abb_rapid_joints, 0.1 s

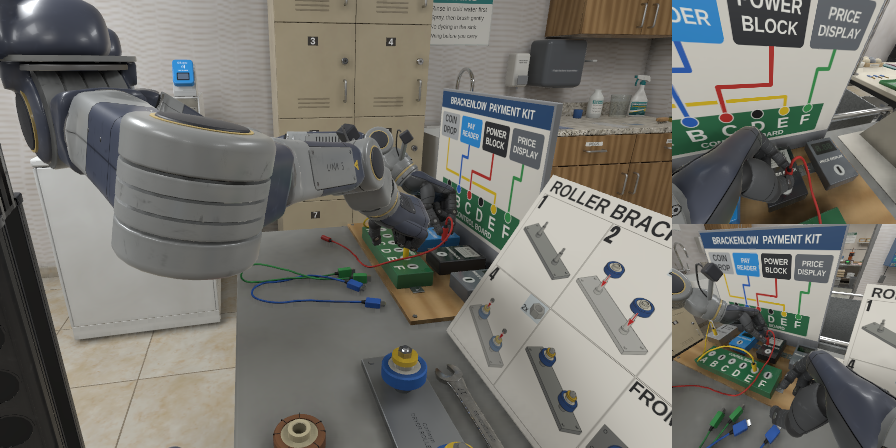R joints 69 86 -102 109 67 -33 69, 509 -172 140, 7 57 -82, 99 -11 0, 15, tips 15 26 124, 15 68 125, 7 44 74, -10 40 66, -21 39 60. L joints -2 65 -42 34 69 -49 14, 696 -81 99, -16 -62 -76, -98 21 3, 0, tips 13 -37 124, 16 -58 127, 6 -45 63, -10 -43 56, -22 -41 51. Torso joints 568. Base. Camera 148 -778 426, 37 86 -35, 92 -39 0
T_ROB_R: MoveAbsJ [69.3,85.7,-101.7,109.3,66.6,-32.6,68.8], vmax, fine, tool0;
T_ROB_R: g_MoveTo 14.7;
T_ROB_R: Set_thumb [15.3,25.9,124.2];
T_ROB_R: Set_index [15.3,67.6,124.8];
T_ROB_R: Set_middle [6.7,43.7,74.3];
T_ROB_R: Set_ring [-9.5,40.1,65.5];
T_ROB_R: Set_little [-21.4,39.2,59.5];
T_ROB_L: MoveAbsJ [-1.7,65.4,-42.5,33.5,69.0,-48.7,14.2], vmax, fine, tool0;
T_ROB_L: g_MoveTo 0.0;
T_ROB_L: Set_thumb [13.1,-37.4,124.4];
T_ROB_L: Set_index [15.5,-58.4,126.9];
T_ROB_L: Set_middle [6.5,-45.0,62.8];
T_ROB_L: Set_ring [-10.0,-42.6,56.1];
T_ROB_L: Set_little [-22.1,-41.2,51.1];
Set_torso [568.1];
Set_base [0.0,0.0,0.0];

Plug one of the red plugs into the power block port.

T_ROB_R: MoveAbsJ [69.4,85.7,-101.7,109.3,66.7,-32.6,68.7], vmax, fine, tool0;
T_ROB_R: Set_thumb [15.1,25.2,124.2];
T_ROB_R: Set_index [15.2,67.3,124.8];
T_ROB_R: Set_middle [6.6,43.5,73.9];
T_ROB_R: Set_ring [-9.6,39.9,65.1];
T_ROB_R: Set_little [-21.0,38.7,59.6];
T_ROB_L: MoveAbsJ [-1.9,64.5,-42.1,32.8,69.2,-47.6,13.0], vmax, fine, tool0;
T_ROB_L: Set_thumb [15.1,-47.4,121.4];
T_ROB_L: Set_index [17.5,-46.4,123.9];
T_ROB_L: Set_middle [6.4,-45.0,62.7];
T_ROB_L: Set_ring [-10.1,-43.0,56.5];
T_ROB_L: Set_little [-21.3,-41.6,51.6];
Set_base [0.0,0.1,0.0];
